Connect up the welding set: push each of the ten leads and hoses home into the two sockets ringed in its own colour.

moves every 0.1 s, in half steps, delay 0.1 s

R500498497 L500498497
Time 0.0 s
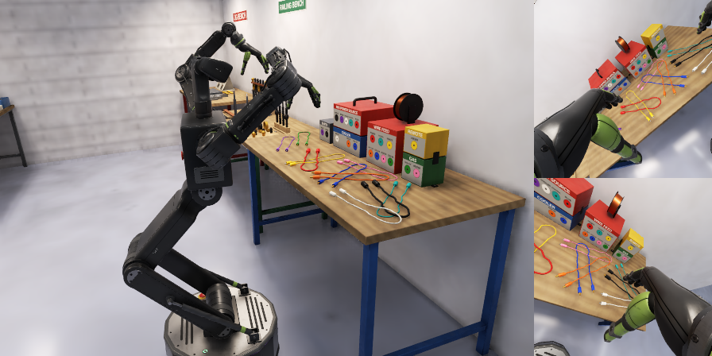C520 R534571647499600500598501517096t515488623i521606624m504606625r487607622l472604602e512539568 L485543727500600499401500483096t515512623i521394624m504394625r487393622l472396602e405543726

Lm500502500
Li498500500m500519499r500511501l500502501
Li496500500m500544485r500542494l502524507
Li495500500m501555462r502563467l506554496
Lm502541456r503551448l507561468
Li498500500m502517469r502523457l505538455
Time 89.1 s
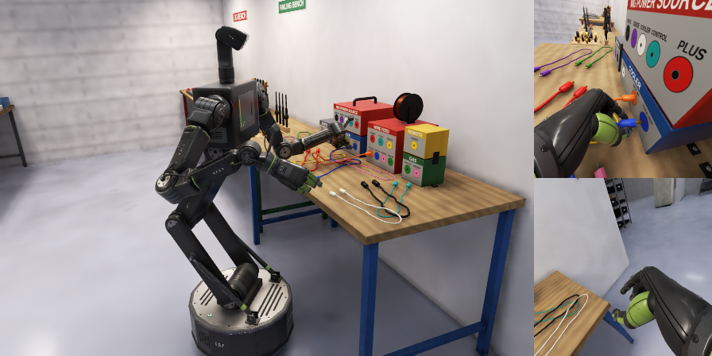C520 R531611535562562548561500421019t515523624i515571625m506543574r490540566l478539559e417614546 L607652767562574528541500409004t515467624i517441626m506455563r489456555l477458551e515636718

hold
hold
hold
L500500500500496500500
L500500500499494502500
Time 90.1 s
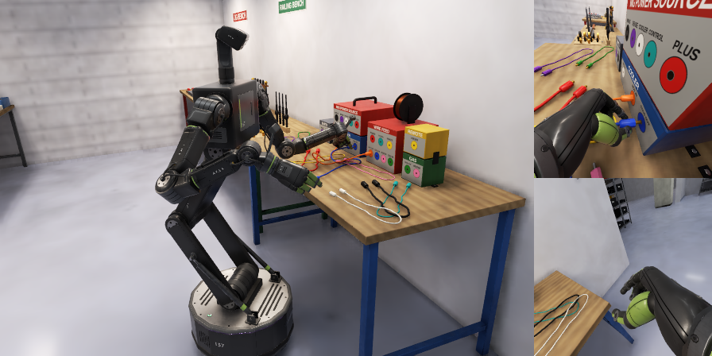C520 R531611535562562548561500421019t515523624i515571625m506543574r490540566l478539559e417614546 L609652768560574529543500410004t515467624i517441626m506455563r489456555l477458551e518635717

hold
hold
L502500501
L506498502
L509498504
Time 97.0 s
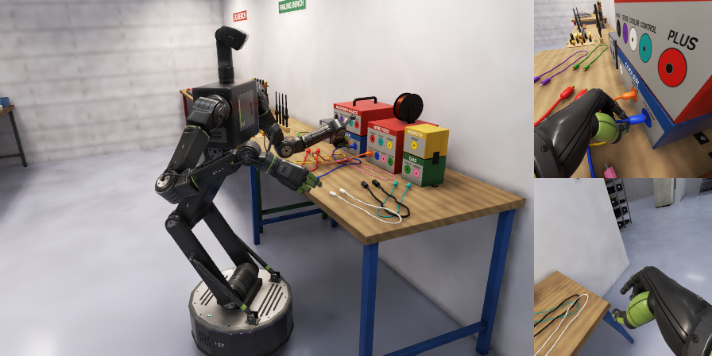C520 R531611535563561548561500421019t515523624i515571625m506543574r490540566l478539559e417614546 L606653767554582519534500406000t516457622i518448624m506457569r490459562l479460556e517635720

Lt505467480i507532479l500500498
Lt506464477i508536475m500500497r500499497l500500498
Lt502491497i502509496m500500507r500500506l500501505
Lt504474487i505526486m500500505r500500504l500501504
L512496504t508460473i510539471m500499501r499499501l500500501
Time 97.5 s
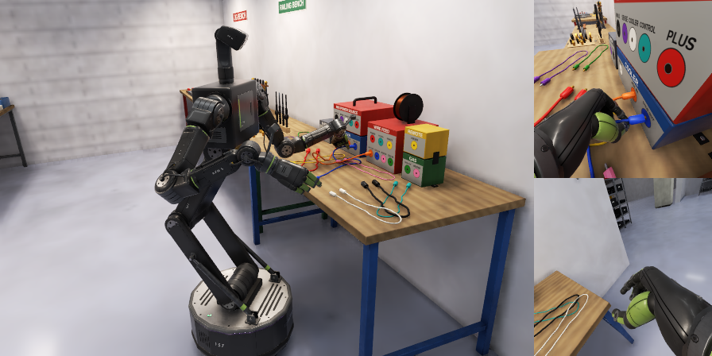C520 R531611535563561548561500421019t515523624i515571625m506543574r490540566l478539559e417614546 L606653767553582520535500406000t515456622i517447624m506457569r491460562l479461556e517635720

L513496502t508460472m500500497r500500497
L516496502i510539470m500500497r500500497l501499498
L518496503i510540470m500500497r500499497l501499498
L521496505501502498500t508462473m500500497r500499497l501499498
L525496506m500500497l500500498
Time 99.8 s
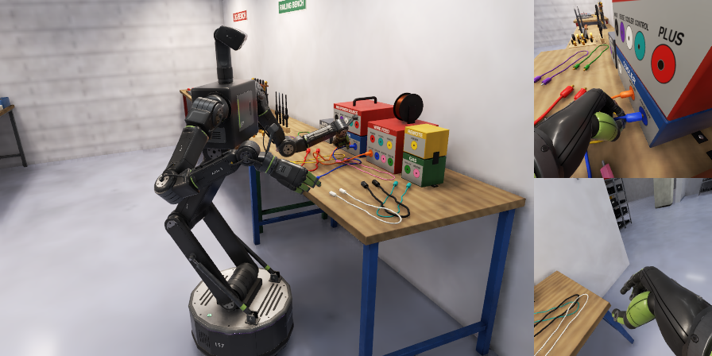C520 R530611535563561548561500421019t515523624i515571625m506543574r490540566l478539559e418614546 L608653766552583520536500407000t511448619i516442624m507455563r490457556l478458551e520633719

hold
Lt510470478
hold
hold
L521488498
L514490501t510472480
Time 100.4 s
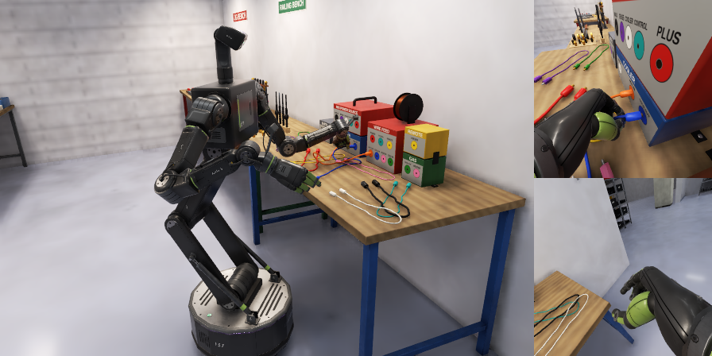C520 R530611535563561548561500421019t515523624i515571625m506543574r490540566l478539559e418614546 L608653765552583520536500407000t511447618i516441625m507454563r490457556l478458551e520633718

L509494502t507483489i507536480m500501503r500500501l500501501
L503494500t504506501i502513495r500501504l501502505
L503494500t504524506i500494501m500501510r500501506
Lt504526506i499490501m500501508r500501505l501501506
L504494498t503523504i499489501r500501504
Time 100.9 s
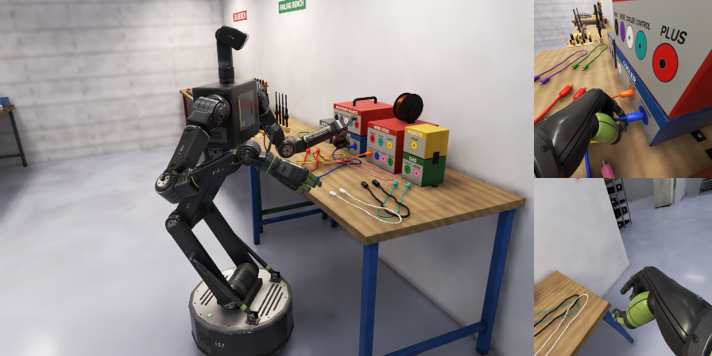C520 R531611535563562548561500421019t515523624i515571625m506543574r490540566l478539559e417614546 L608653766553582520534500406000t514461622i516439625m507456569r490458561l479460556e518634719

L502496501t500509501i499493500m499500502r500500504l500501502
L496498505t500501500i500496500m499500502r500500505l500500502
L494500505t499498500i500501500r500501504
L491502506m500500501r500501501
L489502504i500503500r500501499
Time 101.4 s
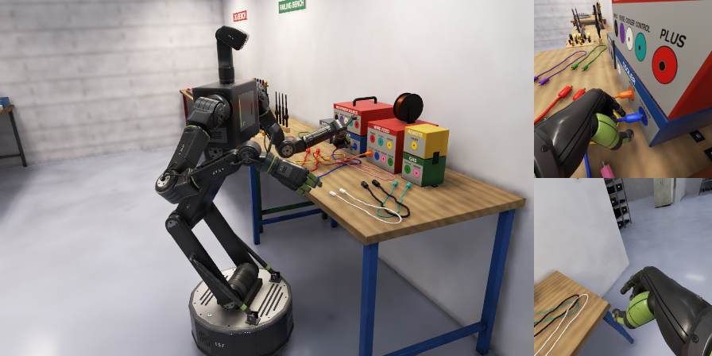C520 R531611535563562548561500421019t515523624i515571625m506543574r490540566l478539559e417614546 L608653766554582520534500406016t515474624i515431625m506456574r490459568l478461560e518635719

L490500503
L493500502
hold
hold
L499498502t500494500i500506500
Lt501495499i501507499r500500499
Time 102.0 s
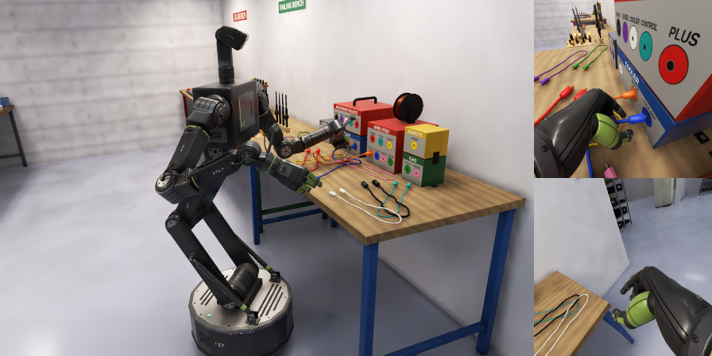C520 R531611535562562548561500421019t515523624i515571625m506543574r490540566l478539559e417614546 L606654767554582520534500406014t515474624i515433625m506456574r490460567l478461560e516635719

Lt502480494i503520493m500500498r500500498l501500498
Lt500497500i500504500m500500501r500500499l501500500
Lm500500501
Lt499504503i498491503r500500501l500500501
Lt500499501
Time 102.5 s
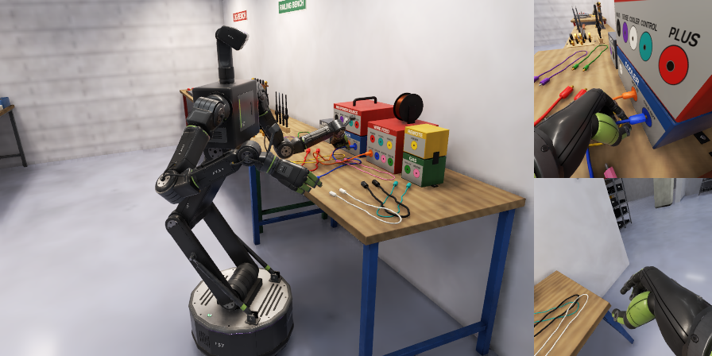C520 R531611535562562548561500421019t515523624i515571625m506543574r490540566l478539559e417614546 L606654767554582520534500406000t515465623i516443625m506457574r490460566l479461559e516635719

Lt501489496i502512496m500500499r500499500l500500499
Lt503471486i506532485m500500497r500500497l500500497
Lt500496499i501504499m500500499r500499500l501500500
Lt501483494i502513494m500500498r500500499l500500499
Lt502478490i503518490m500500497r500500497l500500498
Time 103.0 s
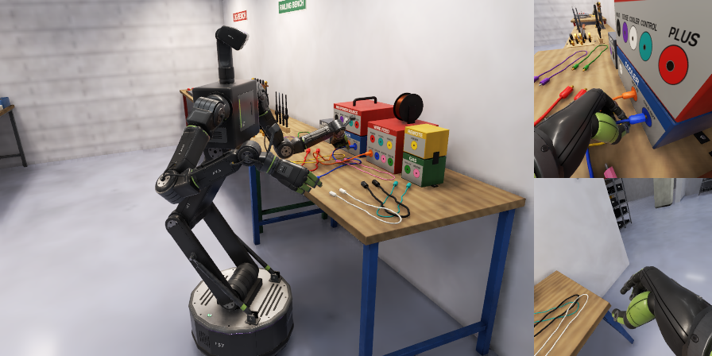C520 R531611535562562548561500421019t515523624i515571625m506543574r490540566l478539559e417614546 L606654767554582520534500406000t516458622i517448623m506456573r490460564l479461558e516635719

Lt502482493i503516493r500500497l501500497
L499496502t502483493m500500497r500500497
L500492503m500500497r500500497l501499498
L505492504t500499500i499500500m500500504r500500503l500500503
L508494503t501490496i501509496m500500502r500499502l500500502
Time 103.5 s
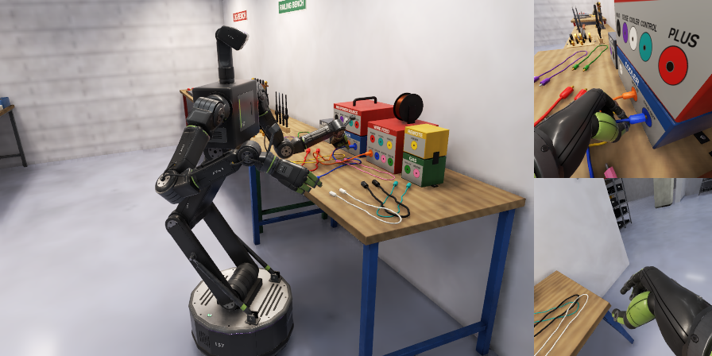C520 R531611535562562548561500421019t515523624i515571625m506543574r490540566l478539559e417614546 L606653767554582520534500406000t515457622i517447623m506456569r490460561l479460555e516635719

L509494504t501496499i500502499m500500504r500500504l500501503
L512494504t503484493i503515494m500500499r500499499l500500499
Lt505471484i506527485m500500497r500500497l500500498
Lt507463476i508535476
Lt508460472i508538472m500500497r500500497l501499498
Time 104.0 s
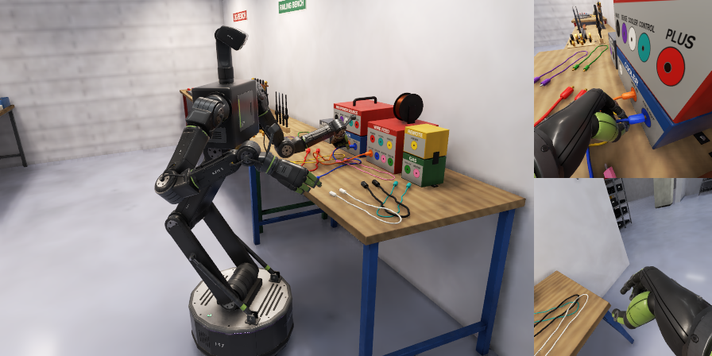C520 R531611535563561548561500421019t515523624i515571625m506543574r490540566l478539559e417614546 L606653767553582520534500406000t515456622i518447623m506456571r490459563l479461557e517635719

Lm500500497r500500497l501499498
Lm500500497l501499498
L513494502m500500497r500499497l500500498
L516494499t503491497i501509497m500501506r500500506l500501505
L519494501t506474486i505526486m500500505r500500504l500501503
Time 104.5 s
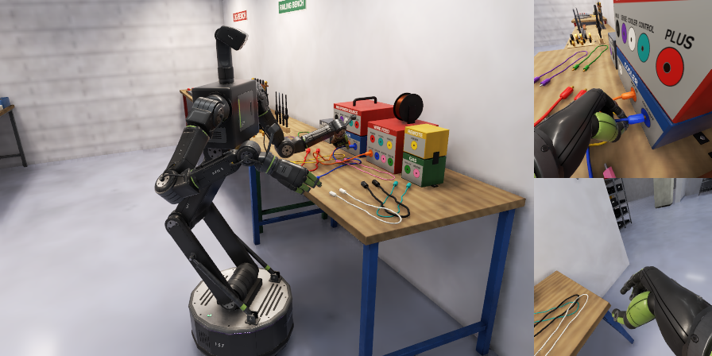C520 R531611535563561548561500421019t515523624i515571625m506543574r490540566l478539559e417614546 L607653767553582520534500406000t513454621i517446623m506456566r490459559l479460553e518634719

L523494502t509460472i509539471m500500501r499499501l500500501
L526494505m500500497r500500497l500500498
L531494505m500500497r500500497l501499498
Lm500500497r500500497l501499498
Lt510464474m500500497l500499498
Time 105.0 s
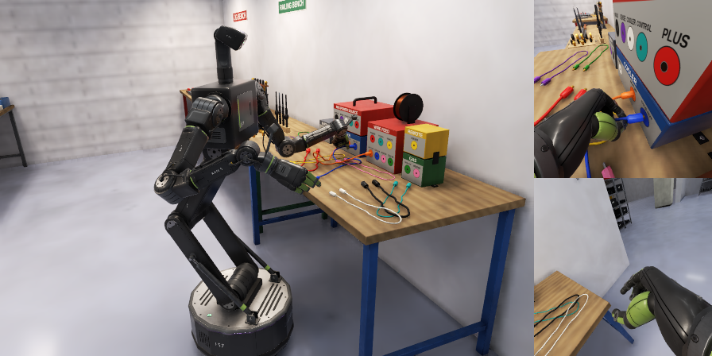C520 R530611535563561548561500421019t515523624i515571625m506543574r490540566l478539559e417614546 L607653767552583520535500406000t512451620i516444623m507456568r490459560l479460555e519634719

Lm500500497r500499497l500500498
Lm500500497l500500498
Lt511466475m500499498l500499498
Lm500499498r499499498
L526492505
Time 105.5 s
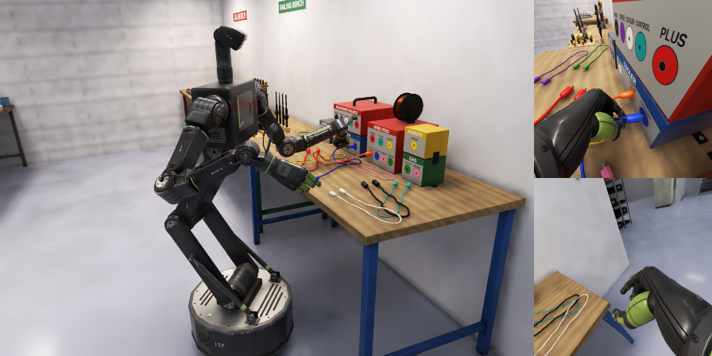C520 R530611535563561548561500421019t515523624i515571625m506543574r490540566l478539559e418614546 L608653767552583520535500406000t511449620i516443624m507455563r490458557l478459551e520634719

L530492503
L533490499
L534490498
L534490498i510543471
hold
Lt511469477
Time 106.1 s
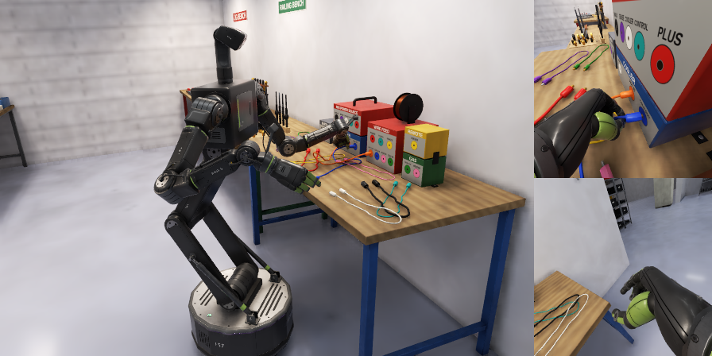C520 R530611535563561548561500421019t515523624i515571625m506543574r490540566l478539559e418614546 L608653766552583520536501407000t511447619i516441624m507455563r490457556l478458551e521633718

hold
hold
L534490498
L534488495
L535488493
L536488492
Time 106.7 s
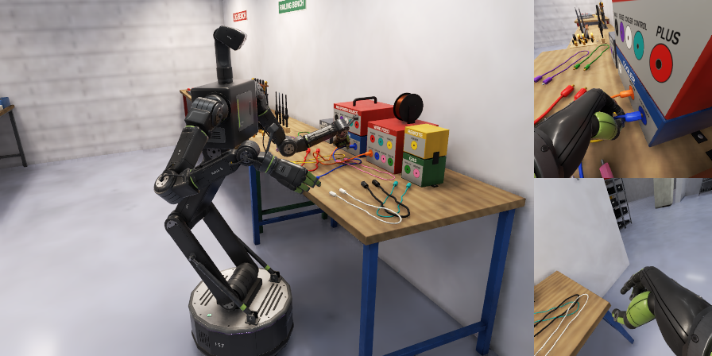C520 R530611535563561548561500421019t515523624i515571625m506543574r490540566l478539559e418614546 L608653766551583521536501407000t511446618i516440624m507455563r490457556l478458551e521633718

hold
hold
hold
hold
L527488497
L516488499t510473480i510545471
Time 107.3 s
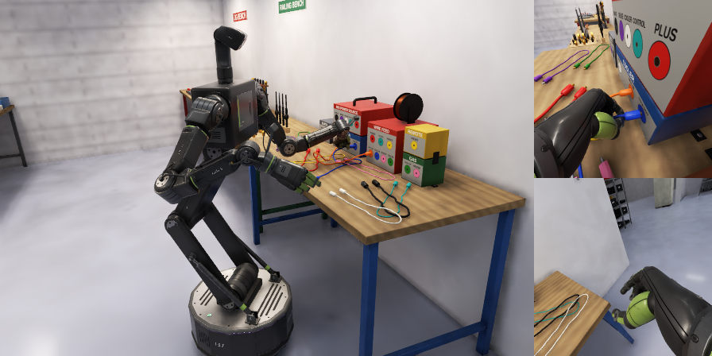C520 R530611535563561548561500421019t515523624i515571625m506543574r490540566l478539559e418614546 L609654765551583521537500407000t511444617i516439624m507454563r490457556l478458551e521633717

L508490499t508484489i507536481m500501503r500501502l500501501
L504492498t505508502i502514495m500501504r500501504l500501503e490504510
L504492498t504526507i500496501m500502510r500502508l501503506
Lt504528506i499492501m500501506r500502507l501502507
L504492498t502523504i499491501r500501506
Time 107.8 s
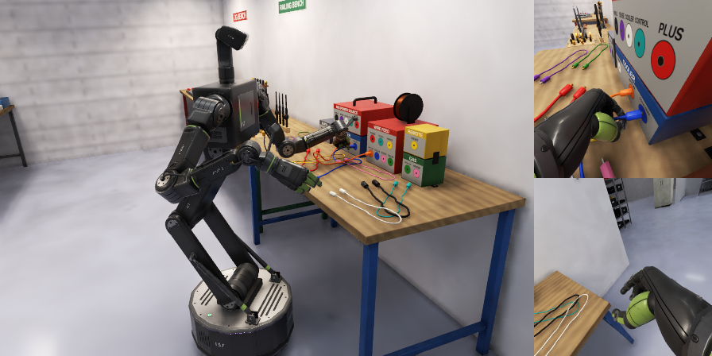C520 R531611535563562548561500421019t515523624i515571625m506543574r490540566l478539559e417614546 L608654765553582520535500406000t513454620i516440624m507456567r490459560l478460554e519634719

Lt500509501i500494501m499500502r500500504
L498498506t500501500r500500504
L494500508m500500502
L488500509t500499500i500502500m500500502
L488500506i500503499r500500499
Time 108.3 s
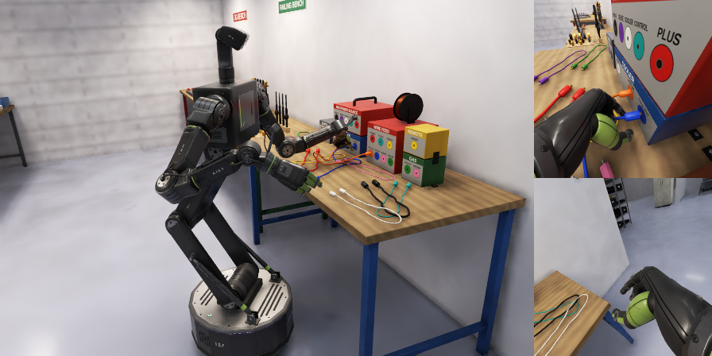C520 R531611535563562548561500421019t515523624i515571625m506543574r490540566l478539559e417614546 L608653765554582520534500406016t515474624i515430626m506457572r490460568l479461559e518634719

L491500506r500500498
L492500507
Li500501500
L496498502r500500499
Lt500495500i500504500
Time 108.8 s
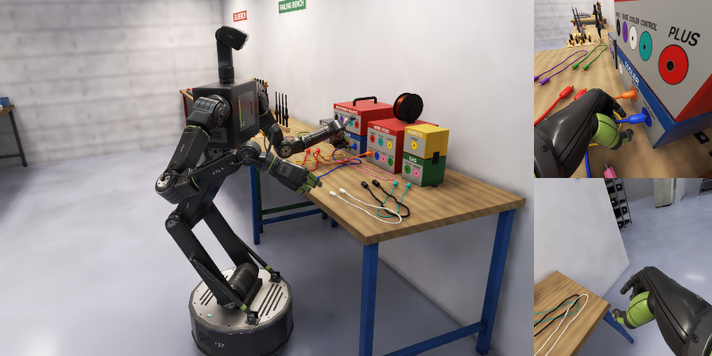C520 R531611535562562548561500421019t515523624i515571625m506543574r490540566l478539559e417614546 L606654767554582520534500406014t515473624i515432625m506457574r490460567l479461559e516635720

Lt500496500i500505500
Lt501487497i502512497m500500499r500500498l500500499
Lt500497500i500503500m500500501r500499500l500500501
Lt500499501i500502501l500500501
Lt499501502m500500501r500500501
